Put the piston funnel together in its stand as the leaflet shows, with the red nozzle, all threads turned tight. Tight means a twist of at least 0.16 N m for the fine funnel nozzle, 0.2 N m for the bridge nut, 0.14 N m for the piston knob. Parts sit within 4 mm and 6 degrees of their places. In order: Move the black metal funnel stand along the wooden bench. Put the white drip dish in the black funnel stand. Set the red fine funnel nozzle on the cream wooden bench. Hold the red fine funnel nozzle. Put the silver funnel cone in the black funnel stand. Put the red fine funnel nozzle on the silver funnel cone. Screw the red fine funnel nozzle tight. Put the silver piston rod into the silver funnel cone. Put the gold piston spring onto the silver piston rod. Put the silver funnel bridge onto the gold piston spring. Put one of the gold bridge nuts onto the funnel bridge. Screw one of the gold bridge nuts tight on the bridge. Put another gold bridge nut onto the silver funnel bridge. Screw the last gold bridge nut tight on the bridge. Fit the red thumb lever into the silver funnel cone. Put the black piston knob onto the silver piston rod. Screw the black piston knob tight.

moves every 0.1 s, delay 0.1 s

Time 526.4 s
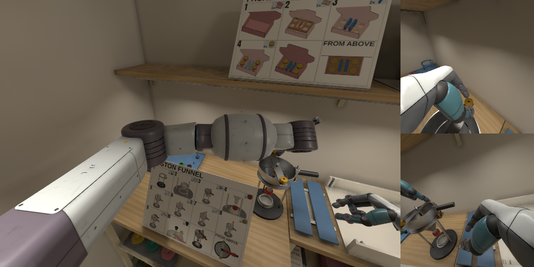C532 R622632330432565535545500589010t521537653i523580654m508554593e669541192 L581608387541585532562500421014t521466653i523418655m508446593e461567342

L502501501i500506500
Li500506500
Li501507500
Lt500497500i500504499
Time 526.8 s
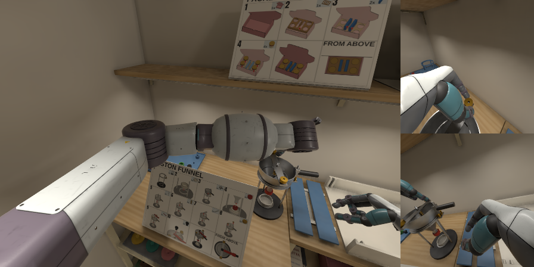C532 R622632331432565535545500589010t521537653i523580654m508554593e669541192 L581608388541586532562500421012t521466653i523422656m508446593e462567342

L500500500t500493499i501507498m500500497
L500500500500504500500t501489497i502509496m500501496
L500500501500512500500
L498500503500520500500t501489497i502511497m500500496e470496503
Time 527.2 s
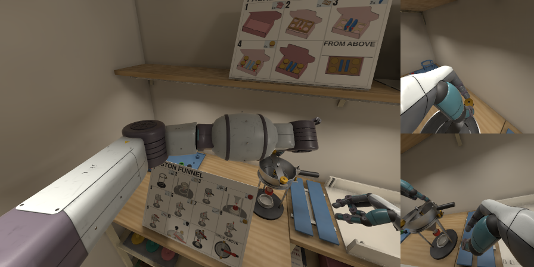C532 R622632331432565535545500589010t521537653i523580654m508554593e669541192 L581608387541586531560500420010t521465653i524424655m508446590e461567342

L497499504500527499500m500500496
L497499504500530499500m500500496
L498499504499531499500m500500496e461498500
L499499504499531499500e465496500
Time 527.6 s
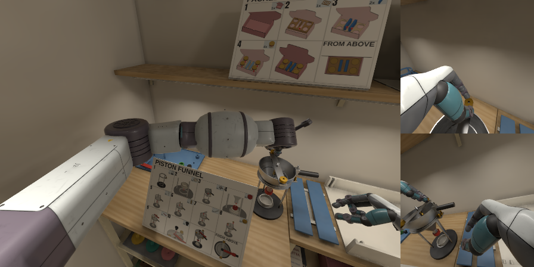C532 R622632331432565535545500589010t521537653i523580654m508554593e669541192 L581608388548586516531501405009t522465653i524424655m509446586e448567343

L500499504500531499500m500500496e469496499
L500499504500532498500e474497499
L500499504499532498500m500499497e481495499
L500499504499531498500
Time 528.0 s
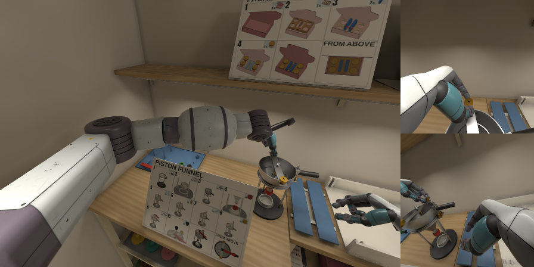C532 R622632331432565535545500589010t521537653i523580654m508554593e669541192 L581608389550587494488500401009t521464653i524424655m509446581e436564343

L501499504500529499500
L502498504500528498500m500499499
L503498503500528498500
L503498504499528498500
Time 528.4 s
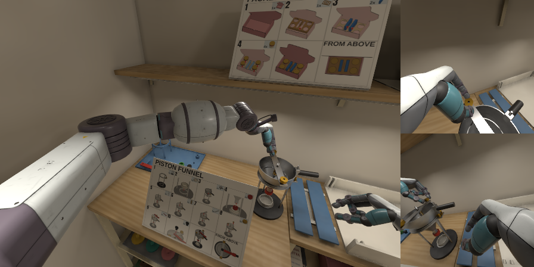C532 R622632331432565535545500589010t521537653i523580654m508554593e669541192 L581608389543586474449500414010t521464653i524424655m509445580e435564343

L503498504499529499500
L503499503500530499500
L504499502500531499500
L504499502500531500500
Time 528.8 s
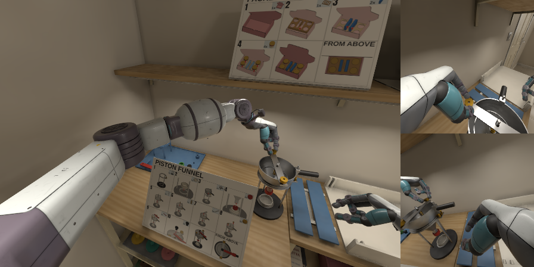C532 R622632331432565535545500589010t521537653i523580654m508554593e669541192 L582608390530586459419500442010t521465653i524424655m509444579e444571342

L504499501499528500500
L504499501499523500500
L502499500500514500500e531490497
hold
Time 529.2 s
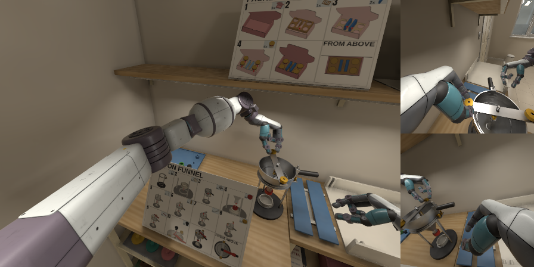C532 R622632331432565535545500589010t521537653i523580654m508554593e669541192 L582609390512586450403500476010t521465653i524424655m509444579e464572340

hold
hold
hold
hold
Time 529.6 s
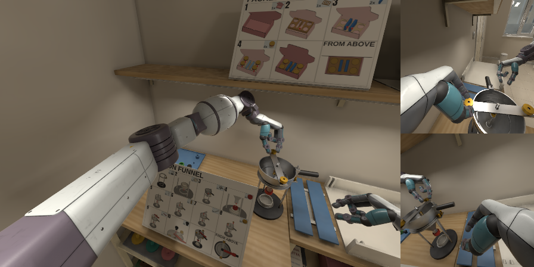C532 R622632331432565535545500589010t521537653i523580654m508554593e669541192 L582608390510586450402500481010t521464653i524424655m509444579e467570340

hold
hold
Lt501495499i500505498
Lt500501500i500501500
Li500499500
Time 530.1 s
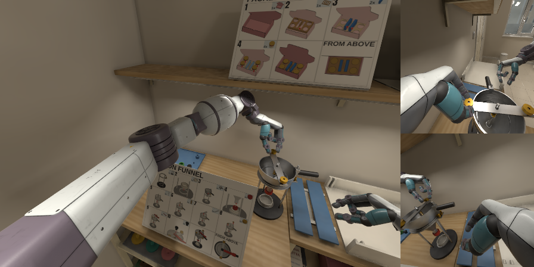C532 R622632331432565535545500589010t521537653i523580654m508554593e669541192 L582608390510586450402500481012t521466653i523423655m509444579e467570340

Lt500501500
Li500499500
Lt500501500
Lt500503500i500498500
hold
Lt500501500m500500501
Lt500499500i499497500m500499504
Lt500498500m500500506
Lt500497500m500504507
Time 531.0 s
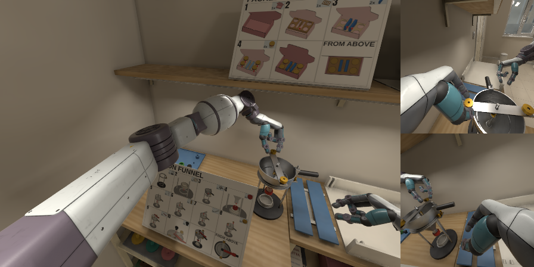C532 R622632331432565535545500589010t521537653i523580654m508554593e669541192 L582608390510586450402500481016t521468653i524419655m509444580e467570340

L499500500500492500500i500500499m500501508
L497500500500479501500m500499505
L494500499500470500500m500498504e438499506
L494499498500468499500t501499500m500500503e440489505
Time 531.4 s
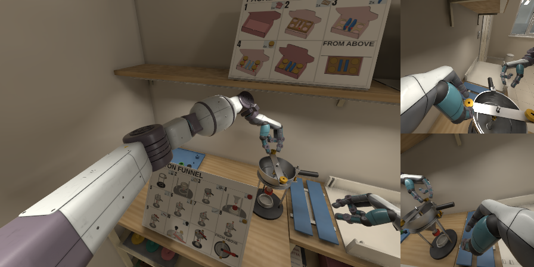C532 R621633331432565535545500589010t521537653i523580654m508554593e668541192 L582608390515586451405499469015t521467653i523418655m509446589e459571341

L495499497500470499500t501499500
L497500496500471500500
L498500496500471500500
L498500496500472500500m500500501e478486499
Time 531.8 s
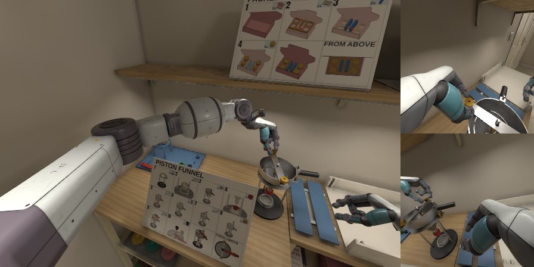C532 R622632331432565535545500589010t521537653i523580654m508554593e669541192 L582608390534586462427499432014t522466653i523418655m509446592e440565343

L497501496500473500500e486507498
L498501497500473500500e493517498
L498501497500470500500
L500500496501467501500
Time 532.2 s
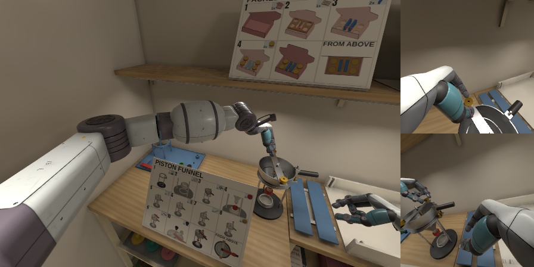C532 R622633331432565534545500589010t521537653i523580654m508554593e669541192 L581608389546586478458499409014t522466653i523418655m509446593e433564343

L501499495501464501500
L502501494500458501500e534506501
L501501494500452502500e551504501
L503500494501452502500e561502499
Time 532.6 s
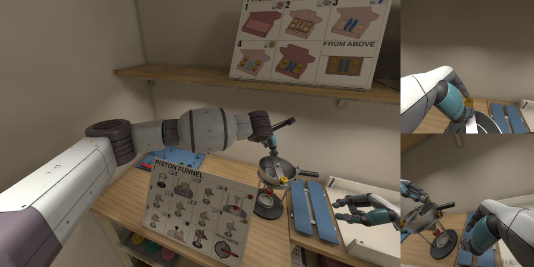C532 R622632331432565535545500589010t521537653i523580654m508554593e669541192 L580608389552585503507499400014t522466653i523418655m509446593e439567343

L504501495501457502500e561502497
L503501496500472503500
hold
L498500501500497502500
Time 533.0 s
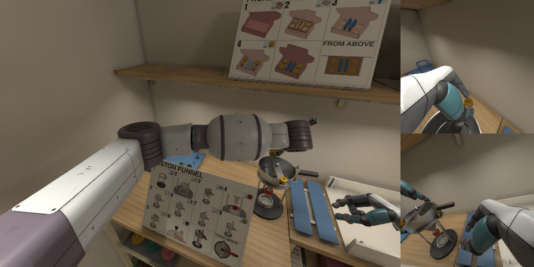C532 R621633331432565534545500589010t521537653i523580654m508554593e668541192 L581608387543585530559499419014t522466653i523418655m509446593e459569342

hold
Lt500499500
L501500500498500503500t499500500i500503500
L502500501496500504500i500504500
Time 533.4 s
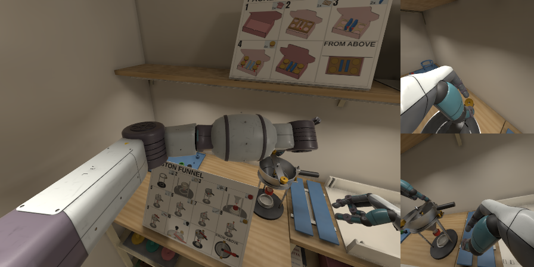C532 R622632331432565535545500589010t521537653i523580654m508554593e669541192 L581608388541586532561500421014t522466653i523418655m509446593e462568342

L501499501497500504500
L500500501i500504500
Li500504500
Li500504500
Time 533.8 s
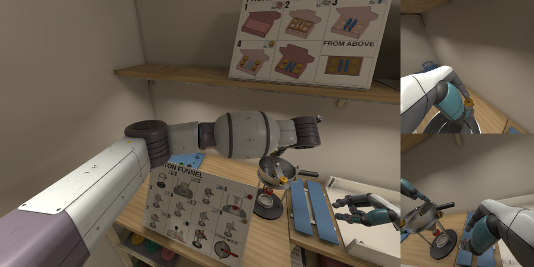C532 R622632331432565535545500589010t521537653i523580654m508554593e669541192 L581608388537588529561500421012t521466653i523422655m509446593e463567341

L499500501500506500500t501498500i500501500
L499500501500515500500t501494499i501503499m500500498
L499500502500523499500t501491498i501507498m500501496e466497503
L498500504500528499500t500491498i501509497
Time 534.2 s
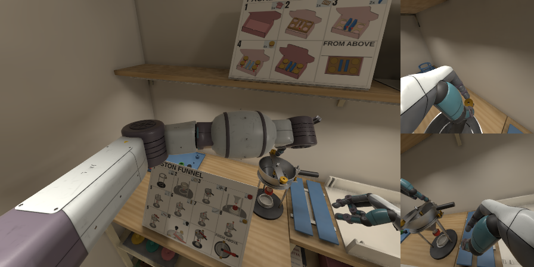C532 R621632331432565535545500589010t521537653i523580654m508554593e668541192 L581608388539589525554500416011t521465653i524423655m509446593e460567342

L498499504500531499500t500491498i501510497m500500496
L498500504499531499500m500500496e461499501
L499499504499531498500m500500496e465498500
L499499504500531498500m500500496e469498499
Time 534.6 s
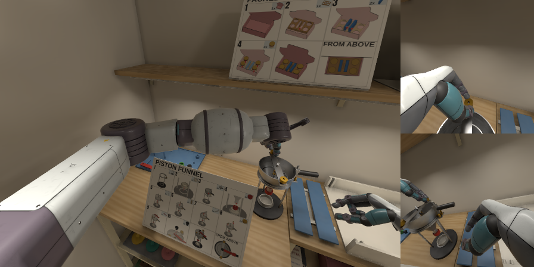C532 R622633331432565535545500589010t521537653i523580654m508554593e669541192 L581608389545589507516500401008t522464653i524425654m509446587e446566343

L499499504500532498500e475499499
L500499503500532499500m500500496e483498499
L500499504499531499500
L501498504500531498500m500500496
